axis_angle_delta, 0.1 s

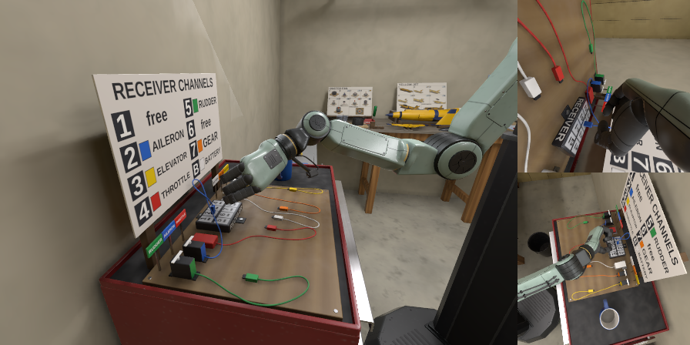R 774 -233 77, 66 -48 -58, 63 78 6, 3, tips 22 40 129, 24 73 131, 8 53 90, -14 49 80. Camera 888 269 345, -33 -86 -38, -93 37 -2

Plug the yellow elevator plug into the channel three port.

position: -2.5 -0.2 0.3; rotation: 0.71 0.22 -0.66 12.1; gripper: 0.3; thumb: 0.0 0.0 0.0; index: 0.0 0.0 0.0; middle: 0.0 0.0 0.0; ring: 0.0 0.0 0.0
